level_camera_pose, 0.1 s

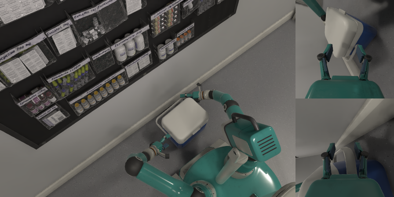R 80 1766 891, -93 35 13, 37 93 8, 56. L -49 1623 509, 61 51 61, -18 83 -52, 69. Camera 1893, -10 89 45, 99 11 0
R520941473407535513537593508056 L488906377561551561482583448069

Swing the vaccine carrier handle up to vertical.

R519936473407535508536591519056
